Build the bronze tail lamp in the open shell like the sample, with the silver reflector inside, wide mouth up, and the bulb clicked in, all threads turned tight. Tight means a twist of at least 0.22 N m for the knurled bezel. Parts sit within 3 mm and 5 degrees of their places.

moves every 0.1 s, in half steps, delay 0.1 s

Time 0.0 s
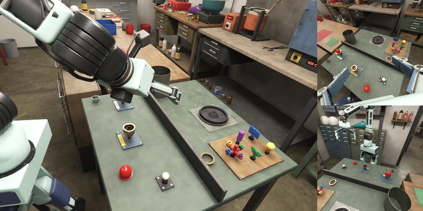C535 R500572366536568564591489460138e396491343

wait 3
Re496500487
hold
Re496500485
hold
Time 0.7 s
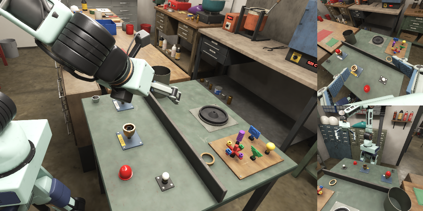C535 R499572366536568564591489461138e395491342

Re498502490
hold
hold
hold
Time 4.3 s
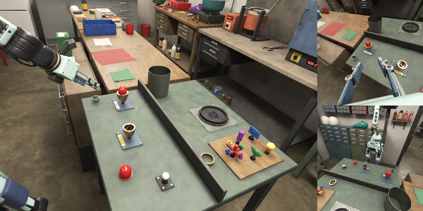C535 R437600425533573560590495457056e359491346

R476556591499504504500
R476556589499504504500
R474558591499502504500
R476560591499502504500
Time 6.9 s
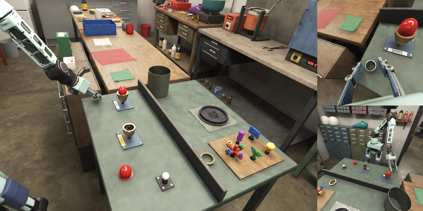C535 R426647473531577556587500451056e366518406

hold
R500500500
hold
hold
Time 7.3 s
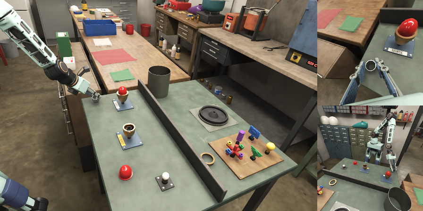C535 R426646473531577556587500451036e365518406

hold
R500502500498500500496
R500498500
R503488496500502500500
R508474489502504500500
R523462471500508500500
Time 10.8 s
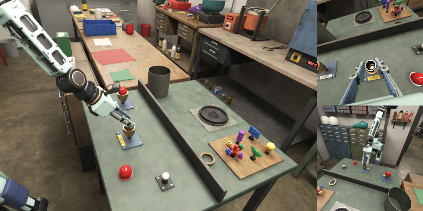C535 R478631407557577529546500411036e386506380

R500518500
hold
hold
hold
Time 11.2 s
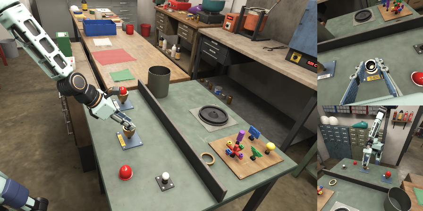C535 R478633407557577529546500411036e387508383

hold
R500500500500500500514
hold
hold
hold
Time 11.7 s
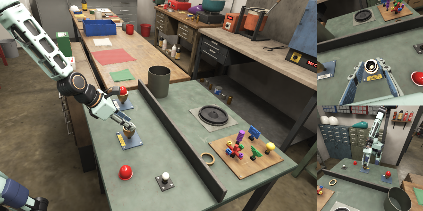C535 R478633407557577529546500411050e387508383

R500498500
R500486498
R503472492500502500494
R518462474500506500500
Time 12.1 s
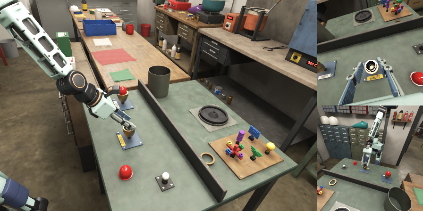C535 R478631406557577529545500411050e386507382

R534462453500510500500
R547470432500514500500
R554478421500516500500
R555488417500516500500
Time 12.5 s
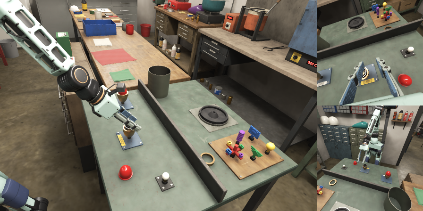C535 R486624395559577524538500407044e387503372

R558492414500518500500
R557498416500520500500e537506459
R557502418498520500500e538510463
R557508418498518500500e541516472
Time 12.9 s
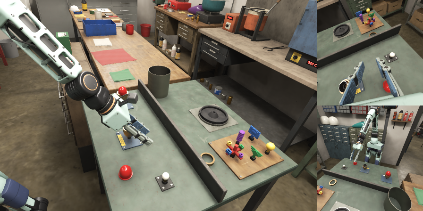C535 R498623377562577516525500403044e394503363

R555514417500518500500
R552520423500516500500
R544526436500514500500
R529528458
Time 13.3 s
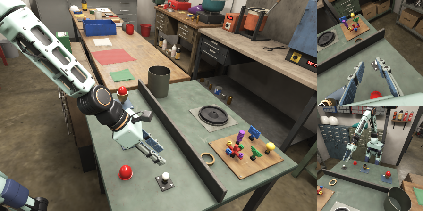C535 R509627360563577508513499401044e404508356

R516526476500506498500
R507514491
hold
R500500500
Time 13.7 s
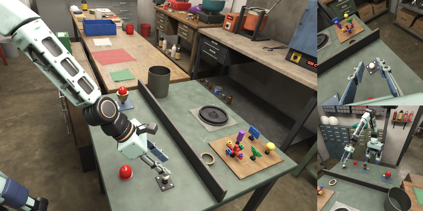C535 R513631355564577506509500400044e409512359

hold
hold
hold
R506512501
R510528502
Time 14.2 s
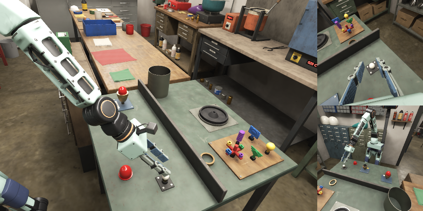C535 R513632355564577505509500400044e409512359

R514542502
R512546502498500500500
R508538499498500500500
R502524500
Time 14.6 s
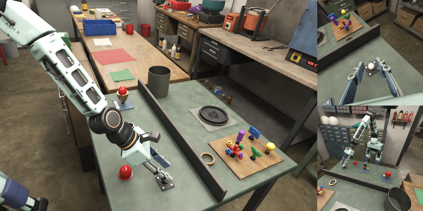C535 R515641356564577505509499400044e414518365

R500510500
hold
hold
R500500500500500500471
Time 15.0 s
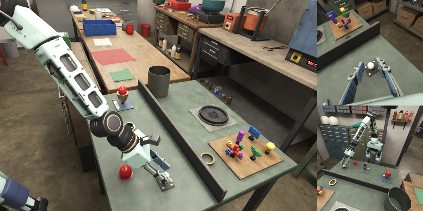C535 R515643356564577505509499400044e416521367

hold
hold
hold
hold
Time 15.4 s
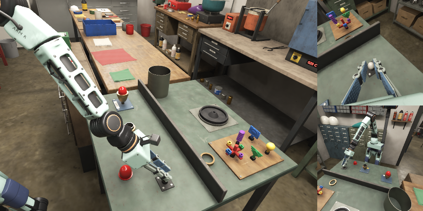C535 R515643356564577505509499400023e416521367

hold
hold
R500500500500500500490
hold
hold
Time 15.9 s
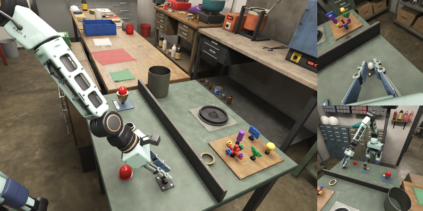C535 R515643356564577505509499400022e416521367

hold
hold
R500484500
R498464502
R487444516500496500500
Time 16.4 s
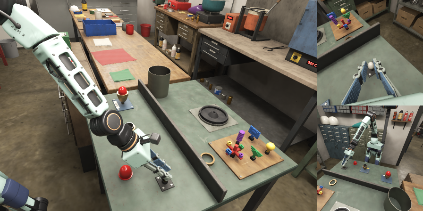C535 R515641356564577505509499400022e415520367

R475434533500490500500
R457438554500486500500
R446448573500484502500
R441460582500482502500
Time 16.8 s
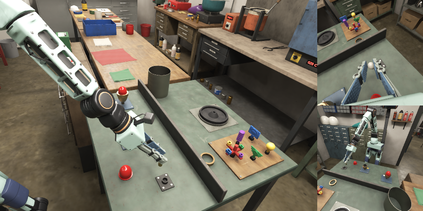C535 R509627364564577509516499401022e406510360

R439468584500480500500
R434476585502478500500
R434478589500478502500
R436484587500480502500
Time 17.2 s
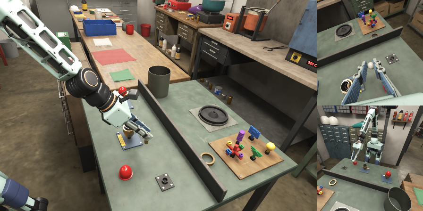C535 R495620383561577519531499405022e394503361

R436490585502482500500
R439500584502484500500
R444510576500486500500
R462522551500490500500
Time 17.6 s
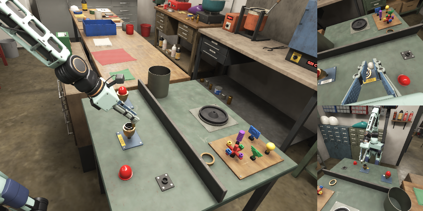C535 R482618401558577527543499410022e385499364

R479526529500494502500
R493518509
hold
R500502500
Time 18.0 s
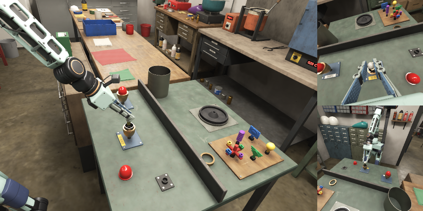C535 R478623407557577529546499411022e383501372

hold
hold
hold
R500512500500500498500
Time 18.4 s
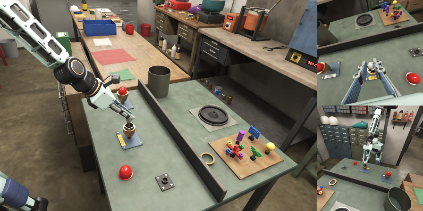C535 R478623407557577529546499411022e383501372

R502524502
R502528502502500498500
R500524500502500498500
R500522498
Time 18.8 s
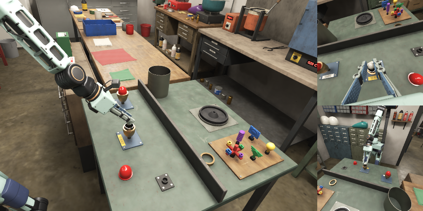C535 R478627407557577529546499411022e384504377

R500522500
R500524500
R500522500
R500530500
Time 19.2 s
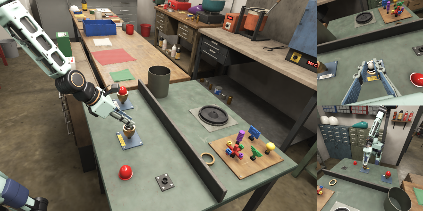C535 R478631407558575530547499411022e385507382

R500538500
R500540500
hold
hold
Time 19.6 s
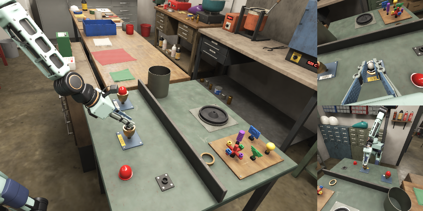C535 R478631407560574531546500411022e385508385

R500522500
R500510500
R500504500
R500502500498500502515
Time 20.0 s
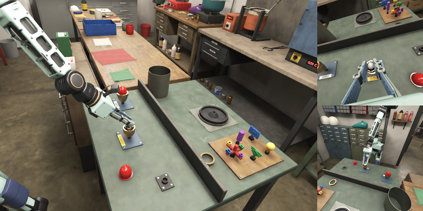C535 R478631407558576530546499411022e385507383

hold
R500500500
hold
R500496500
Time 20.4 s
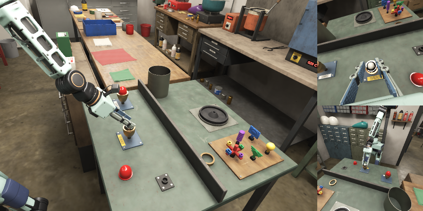C535 R478631407558576529546499411037e385507383

R500486500
R499472496500500502514
R499462478500504502500
R501458454499510504524
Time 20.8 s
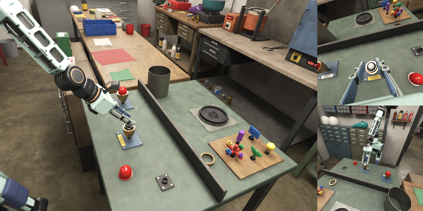C535 R478627406558576529546499411044e384504379

R499472429497514506500
R499488411497516506500
R500506405497518506500
R500516405497520508500
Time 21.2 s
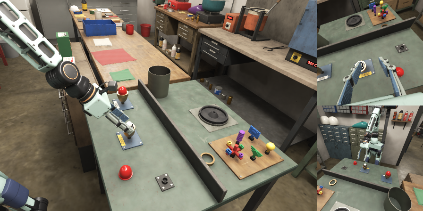C535 R478622390558579522536499407063e382499366

R500522405497520508500
R500530407497518508500
R498538421497516506500
R500542435497514504500
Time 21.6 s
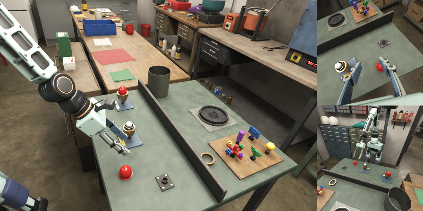C535 R478627370556582512523499403063e385499361

R500538458497510504500
R501530478
R501518492
hold
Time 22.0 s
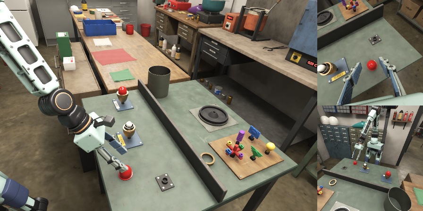C535 R478635362554583508517499402063e391502365

hold
R500500500500502500500
hold
hold
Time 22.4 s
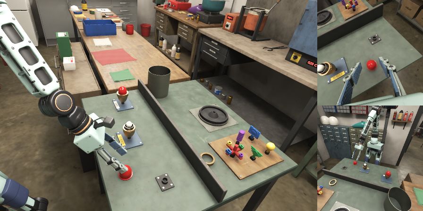C535 R478635362555583508517498401063e392503367

R504510503
R510520503500500498500
R512536504503500496500
R512548504503500496500
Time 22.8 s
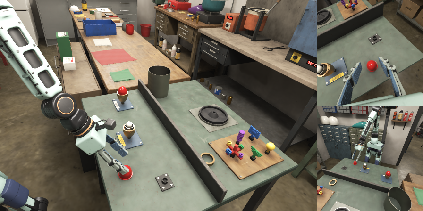C535 R479638362555583508517499401063e394505369

R508550501
R504542501
R500530500
R500520500
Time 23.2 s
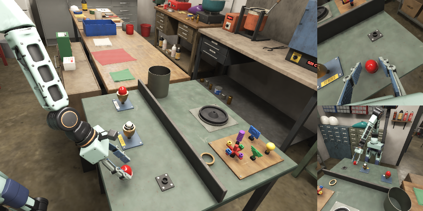C535 R480648362556582509516499401063e401514378

R500510500
hold
hold
R500500500500500498478
R500500500
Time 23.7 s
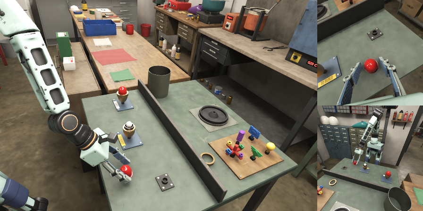C535 R480650362556582509516499401064e403516380

R500500500500500500500
hold
hold
hold
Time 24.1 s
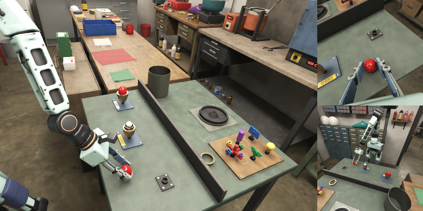C535 R480650362557582509516499401044e403516381

R500500502500500500497
hold
R500500500500500500497
R500500498500500500497
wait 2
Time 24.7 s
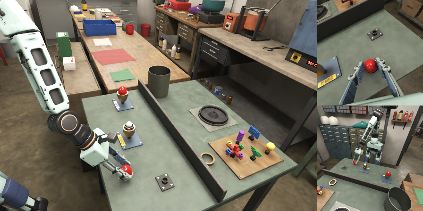C535 R480650362557582509516499401044e403516381

hold
R499486504
R498468510500498500500
R498450526500492500500
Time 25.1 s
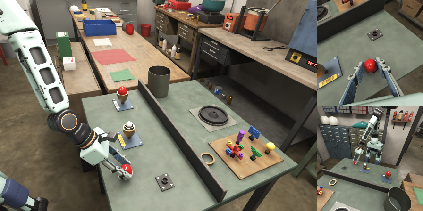C535 R480648363557582509517499401044e402515380

R497442544500488500500
R497438562500486500500
R497438574500484500500
R498442583500482500500
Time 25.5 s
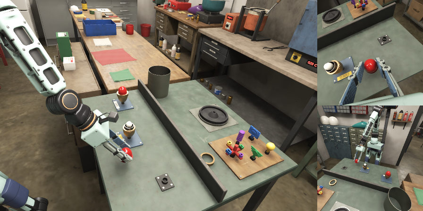C535 R479635374556582514525499403044e393506373

R496450580500482502500
R498460568500484500500
R498472550500488500500
R497482546502490500500e514496446
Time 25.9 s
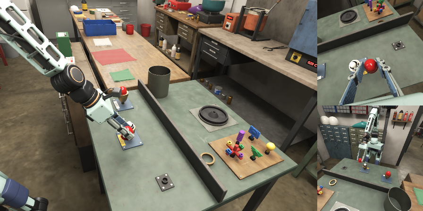C535 R479625390554582520537498407044e387500362

R499480544502492500500e519498444
R497482562502490500500
R495488574502488500500
R495506558502490500500
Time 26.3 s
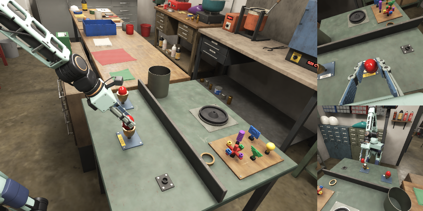C535 R479621401552582524543499410044e390499352

R497520530500494500500
R498516512
hold
R500500498
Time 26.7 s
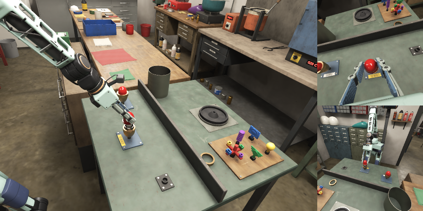C535 R478624407551582526546499411044e393501357

hold
hold
hold
R500516500e495506532
R500530500502500502500e488512567
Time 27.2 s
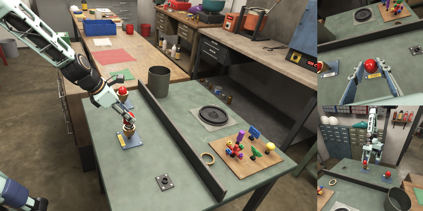C535 R478624407551582526546499411044e393501357

R497534504e486514577
R502526502
R502520498
R500520498
